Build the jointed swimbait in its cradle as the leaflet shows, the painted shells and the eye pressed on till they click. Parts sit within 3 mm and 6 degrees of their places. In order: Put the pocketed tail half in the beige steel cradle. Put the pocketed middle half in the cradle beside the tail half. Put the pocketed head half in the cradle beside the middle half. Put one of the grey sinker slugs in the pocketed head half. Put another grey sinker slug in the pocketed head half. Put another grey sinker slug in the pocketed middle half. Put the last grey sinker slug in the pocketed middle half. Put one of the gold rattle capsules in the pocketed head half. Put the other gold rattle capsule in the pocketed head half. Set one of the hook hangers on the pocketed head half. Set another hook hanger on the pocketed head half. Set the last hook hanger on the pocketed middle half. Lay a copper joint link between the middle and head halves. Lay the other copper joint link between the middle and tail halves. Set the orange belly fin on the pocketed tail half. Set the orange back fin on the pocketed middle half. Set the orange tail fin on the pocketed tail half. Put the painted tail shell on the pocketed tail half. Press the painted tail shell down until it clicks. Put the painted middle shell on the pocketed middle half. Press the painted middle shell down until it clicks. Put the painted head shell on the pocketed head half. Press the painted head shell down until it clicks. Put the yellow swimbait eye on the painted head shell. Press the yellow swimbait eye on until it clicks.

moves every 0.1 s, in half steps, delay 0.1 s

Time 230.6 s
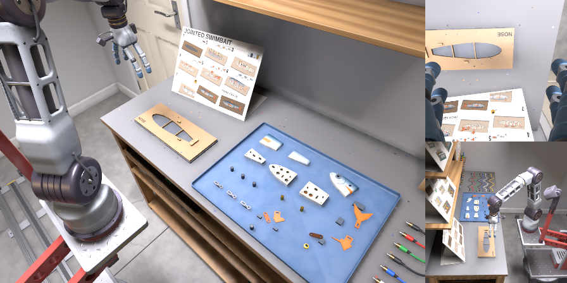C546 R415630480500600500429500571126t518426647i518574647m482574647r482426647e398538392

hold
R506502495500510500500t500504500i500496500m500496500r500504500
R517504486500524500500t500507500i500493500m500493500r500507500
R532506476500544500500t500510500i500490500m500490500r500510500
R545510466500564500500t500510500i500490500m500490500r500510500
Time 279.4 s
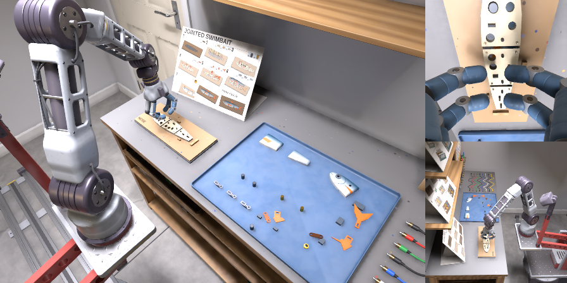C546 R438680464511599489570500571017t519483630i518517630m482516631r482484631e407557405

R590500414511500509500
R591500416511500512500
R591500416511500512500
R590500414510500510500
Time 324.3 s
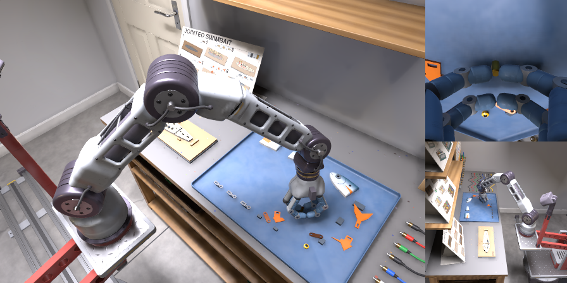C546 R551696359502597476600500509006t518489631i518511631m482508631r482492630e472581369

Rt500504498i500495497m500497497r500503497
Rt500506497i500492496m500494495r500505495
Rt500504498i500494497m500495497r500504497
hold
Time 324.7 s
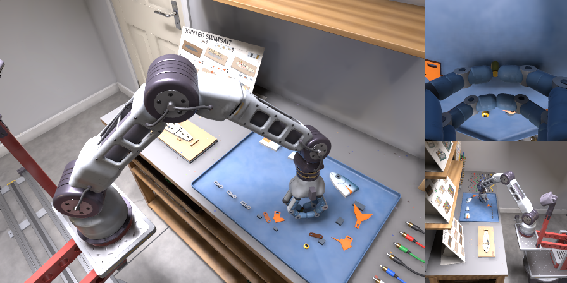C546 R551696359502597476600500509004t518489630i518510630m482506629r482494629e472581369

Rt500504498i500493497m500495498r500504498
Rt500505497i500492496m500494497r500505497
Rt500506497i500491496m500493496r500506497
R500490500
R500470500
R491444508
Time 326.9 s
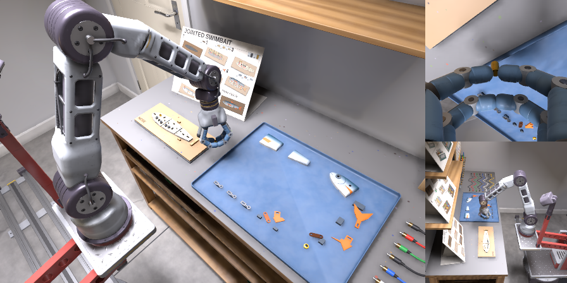C546 R484680424506598479596499526004t518490631i518510631m482505629r482494629e427556390

R409500590503494503500
R409500590501494501500
R409500590501494501500
R410500591503492503500
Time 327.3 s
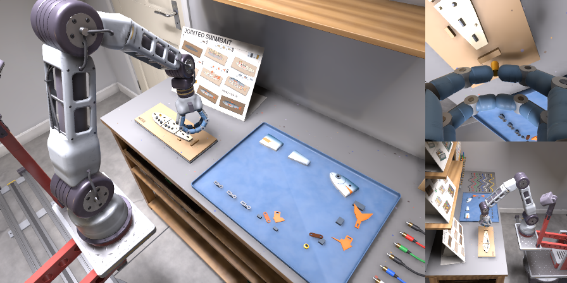C546 R464680443507598480595499531004t518490631i518510631m482505629r482494629e419556397

R410500591503492503500
R410498589501494501500i500490494
R412500587501494501500
R419508581503494503500
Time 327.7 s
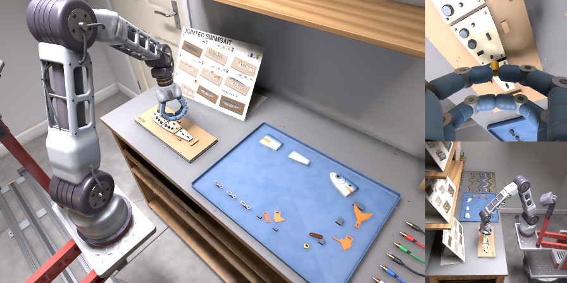C546 R445679462508598481593499536004t518490631i518510631m482505629r482494629e413558405

R434518567
R456530546501498501500
R476536525501498501500
R493530510
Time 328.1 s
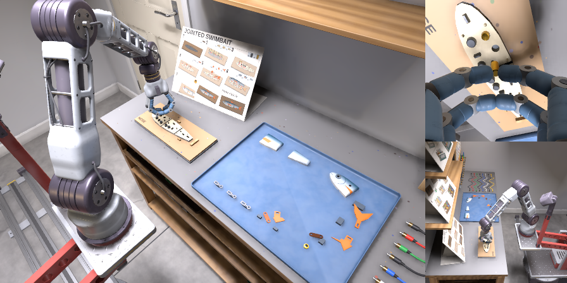C546 R432684474508598482592500539004t518490631i518510631m482505629r482494629e408562415

hold
hold
hold
R501502501
R503504503501500499500
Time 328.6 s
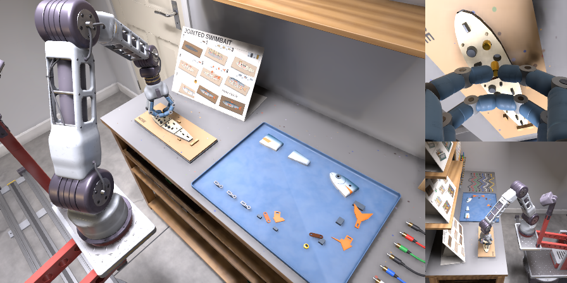C546 R432687475507598482592500539004t518490631i518510631m482505629r482494629e409563417

R504506504
R501506501
R501510501
R500512500
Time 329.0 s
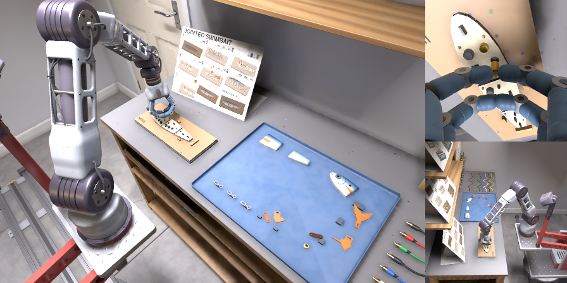C546 R433688476508598483592499539004t518490631i518510631m482505629r482494629e409564418

R500512500
R500508500
R500508500
R500508500
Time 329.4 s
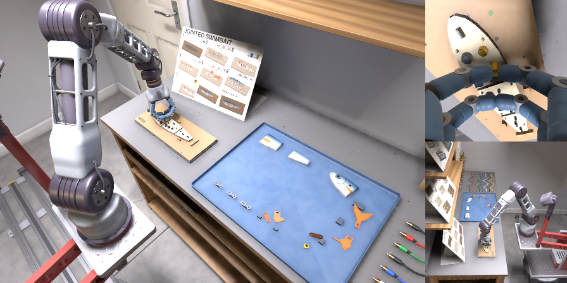C546 R433690476508598483592499539004t518490631i518510631m482505629r482494629e409564419

R500508500
R500510500
R500508500
hold
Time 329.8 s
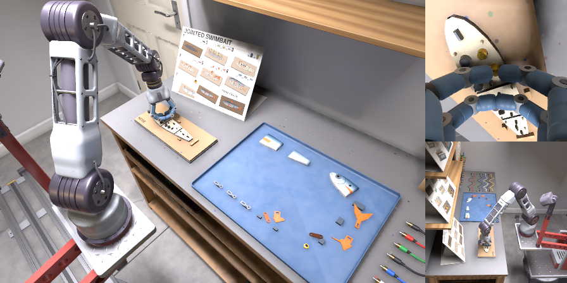C546 R433692476508598483592499539004t518490631i518510631m482505629r482494629e410565420

hold
Rt500504498i500492495m500495497r500505497
R500498500t500502499i500497498m500498499r500502499
R500496500t500499500i500501500m500501500r500499500
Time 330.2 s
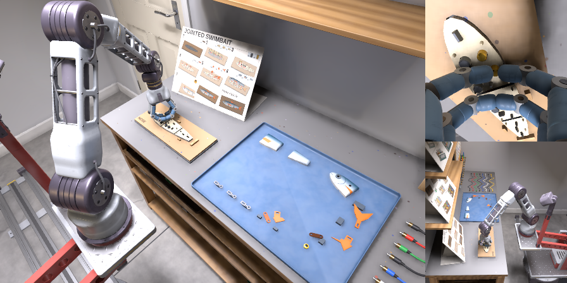C546 R433692476508598483592499539004t518490631i518510631m482506629r482494629e410565421

R500496500
R500492500t500498500m500501500r500499500
R500484500t500497500i500503500m500504500r500497500
R500470497t500494500i500506500m500508501r500493501
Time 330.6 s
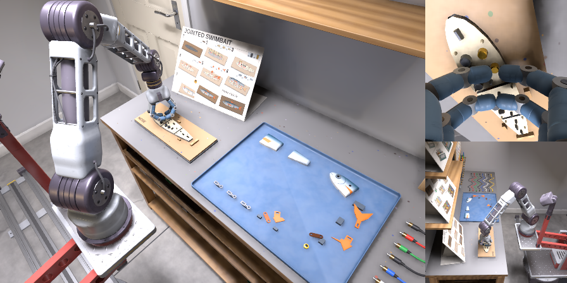C546 R433691476508598483592499539006t518488631i518511631m482507630r482492630e409565420

R505458490m500509501r500492501
R520454468504496502500t500497500
R538458441507492505500
R553472416511488506500i500501499
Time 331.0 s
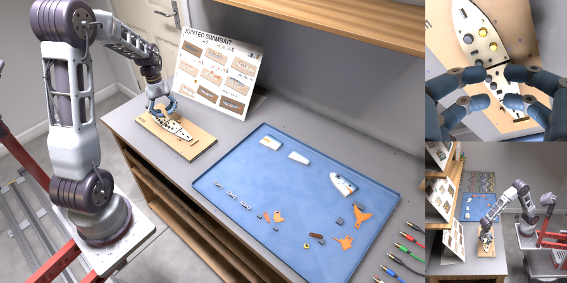C546 R435682471507599485591499541017t518483631i518516631m482516631r482484631e409561413

R562492402512486508500
R563502395512486508500
R563502395512486508500
R563502395512486508500
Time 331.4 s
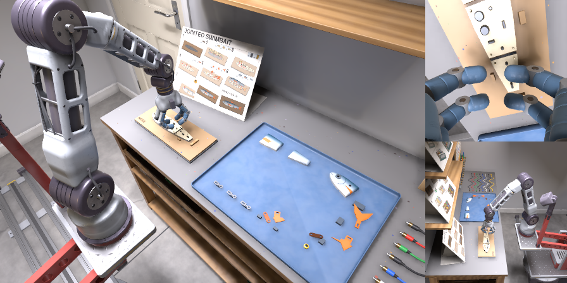C546 R448680450503600495587500550018t518483631i518517630m482516631r482484631e411554395

R565502393512486508500
R565502393512486508500
R563502395511486509500
R565504396511484509500
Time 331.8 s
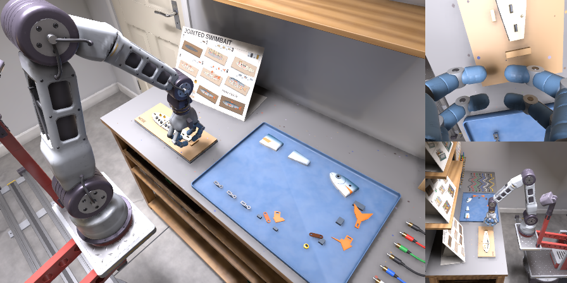C546 R462681427496600506581500558018t518483631i518517630m482516631r482484631e413551382

R565504396511484509500
R563504398510486507500
R560506403508486509500
R548522423507488507500
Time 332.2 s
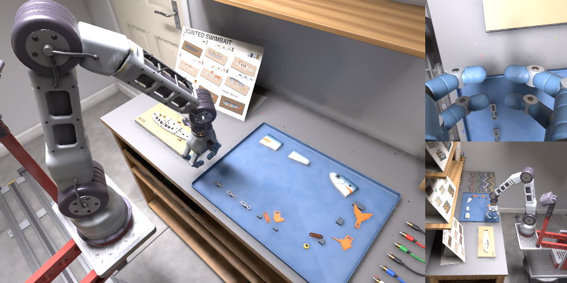C546 R475682405489598514575499566018t518483631i518517630m482516631r482484631e420552375

R536538445504492504500
R521542470500496503500
R509536489499498501500
R501522499
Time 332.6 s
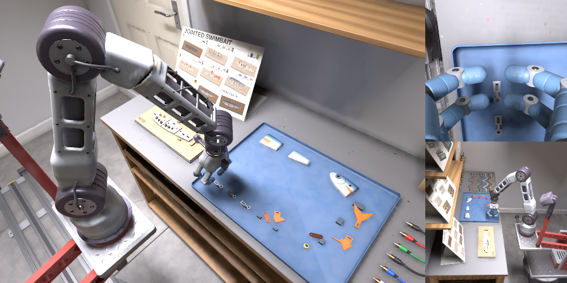C546 R482688395484597516572500570018t518483631i518517630m482516631r482484631e431555372

hold
hold
hold
R499516501
R500530503501498499500
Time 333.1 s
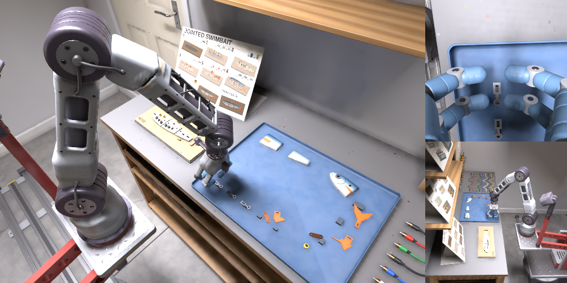C546 R482691395484597516571500570018t518483631i518517630m482516631r482484631e434556373

R501532501
R500524500500500500500
R500516500
hold
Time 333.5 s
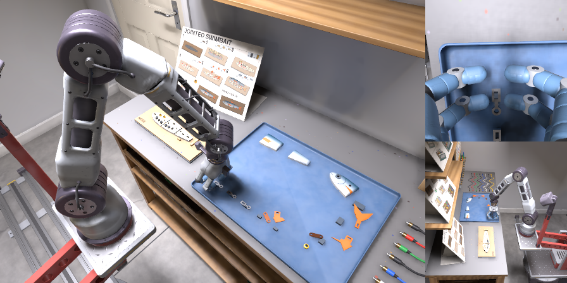C546 R482696395484597516571500571018t518483631i518517630m482516631r482484631e439558374

hold
hold
Rt500504500i500497500m500496500r500504500
Rt500506500i500495500m500495500r500505500
Rm500495500r500505500
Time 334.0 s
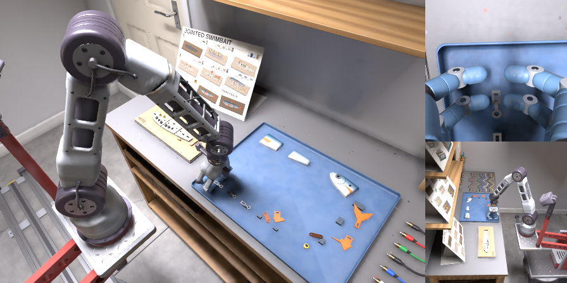C546 R482697395484597516571500571015t518485631i518516630m482515631r482485631e439558374

Rt500504500i500495500m500495500r500505500
Rt500503500i500495500m500495500r500505500
Rt500503500m500500499r500500499
Rt500504500i500495500m500500499r500500499
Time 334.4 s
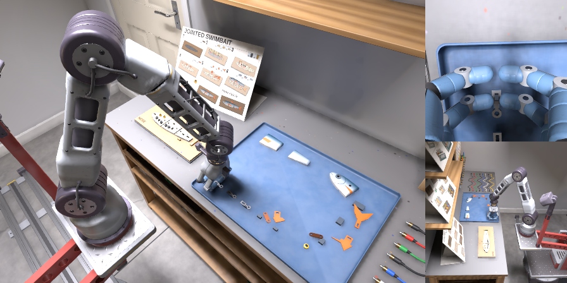C546 R482697395484597516571500571003t518490631i518510630m482511632r482489631e439558374

Rt500504500i500495500
Rt500504500
Rt500500498i500498498m500496498r500504498
Rt500500498
Rt500501498i500497497m500495498r500505498
Ri500497499
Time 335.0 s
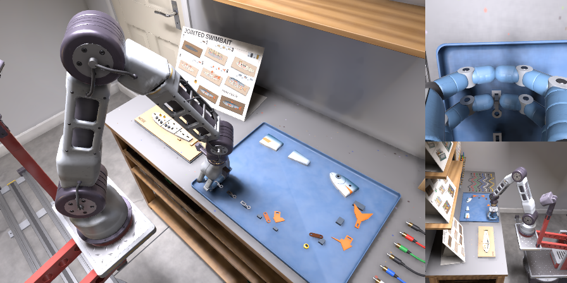C546 R482697395484597516571500571000t518493631i518506631m482511631r482489630e439558374

R500490500
R500470500
R492448512500488500500m500495498
R479432530500468500500
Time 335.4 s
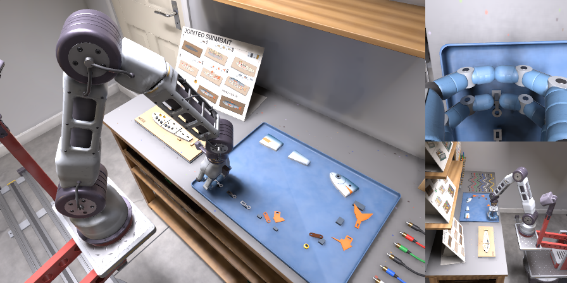C546 R482694395484597516571500571000t518493630i518506630m482511631r482489631e437557374

R465442554500446500500
R452470575500426500500
R444492587501412501500
R441498590501408501500
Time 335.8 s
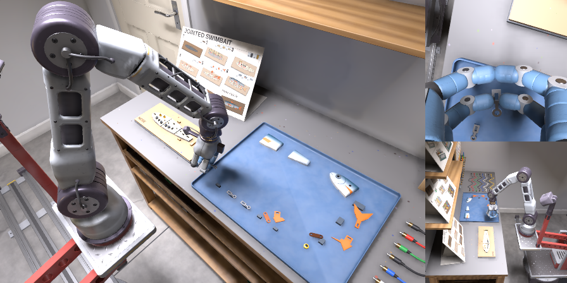C546 R475683406480598509540500592000t518493630i518506630m482511631r482489631e427554377

R439500590500408503500
R439500590500410500500
R439498590501410501500
R439498590501410501500
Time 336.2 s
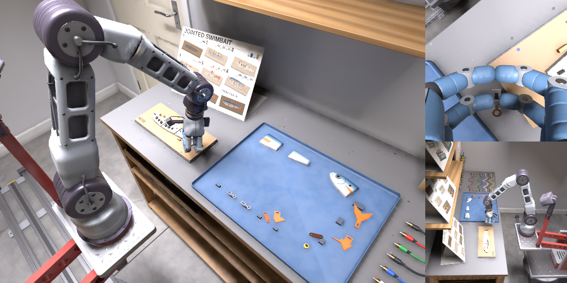C546 R462683425479597493472500596000t518493630i518506630m482511631r482489631e423555387

R440498588501408501500
R439498590501408501500
R439498590500410500500
R437498588500410500500
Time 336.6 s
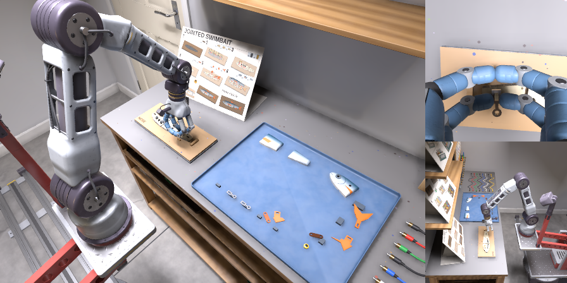C546 R449683444487597481417500556000t518493630i518506630m482511631r482489631e418557399

R437498588501410501500
R439498587501410501500
R440498586501410501500
R440498586500412500500
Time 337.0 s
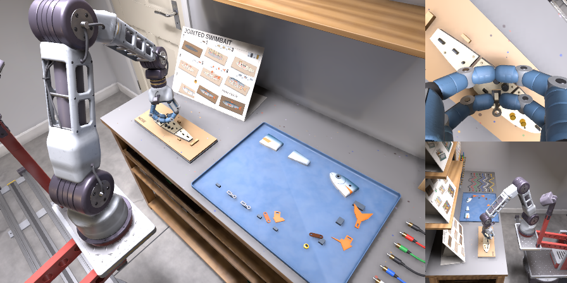C546 R436682463502597477400500491000t518493630i518506630m482511631r482489631e410559410

R445506576500420500500
R452518563501434501500
R469530546501454501500
R485534522500476500500
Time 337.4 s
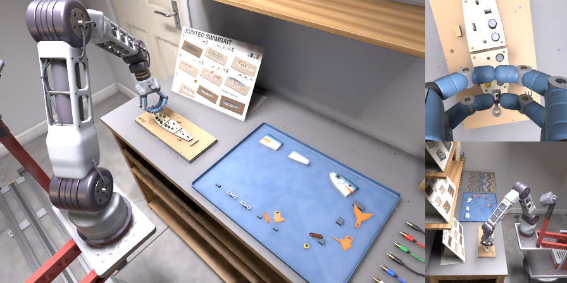C546 R424684479515597482422500437000t518493630i518506630m482511631r482489631e403563418

R495530507
R499514501503498500500i500498499
hold
hold
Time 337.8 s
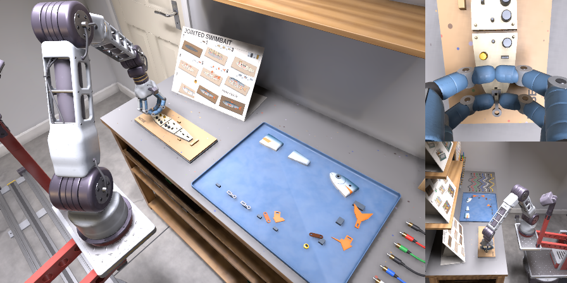C546 R422689482516597483430500429000t518493630i518506630m482511631r482489631e402566423

hold
R501506499501502501500
R503510500501504504500
R503510500
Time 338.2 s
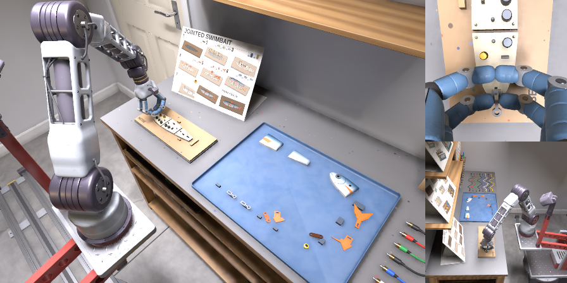C546 R422689483516597484430500429000t518493630i518506630m482511631r482489631e402565422

R500508500
R500508500
R500508500
R500506500
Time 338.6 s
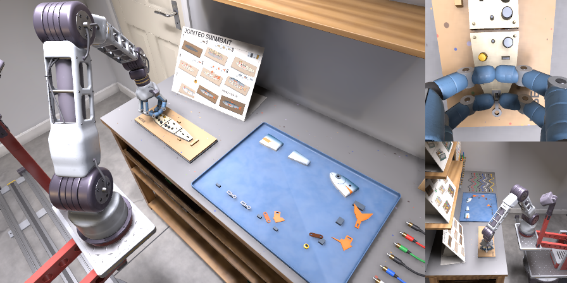C546 R422692483514598485429499430000t518493630i518506630m482511631r482489631e403566423

R500506500t500501499
R500506500
R500506500
hold
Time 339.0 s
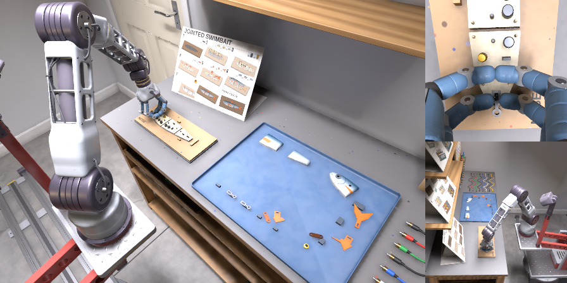C546 R422693483514598485429499430000t518493630i518506630m482511631r482489631e403567424

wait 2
Rt500499500i500501500m500498499r500502499
R500498500t500491502i500510501m500506500r500494500
Rt500482501i500520501m500515500r500485500
R500496500t500480501i500521500m500518500r500482500
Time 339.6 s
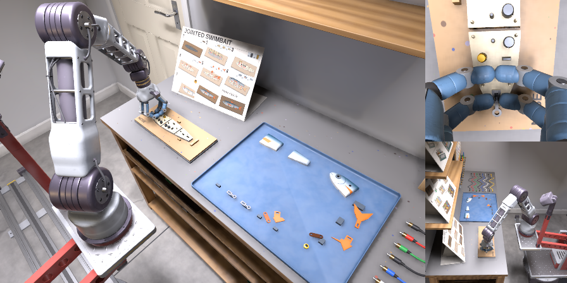C546 R422693483514598485429499430001t518490631i518508630m482511631r482489630e403567424

R500490500
R500482500
R501470499i500503500
R506458492500502500500
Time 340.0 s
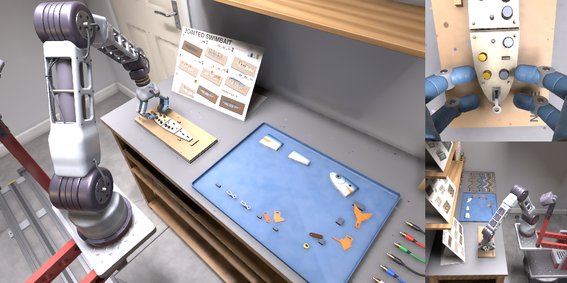C546 R422691483514598485429499430041t518471632i518528631m482528631r482472631e403566423

R524450470501514501500t500501499
R546452444504526504500
R565470420507536505500
R574490407507542505500
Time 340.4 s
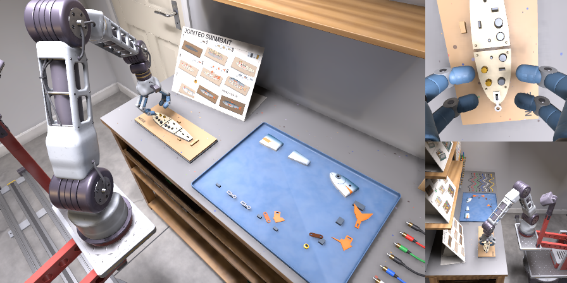C546 R428681476512598485422499437041t518471631i518529631m482529631r482471631e405561414

R579502400510544505500
R579502400510544505500
R579502400508546503500
R580502401508546500500
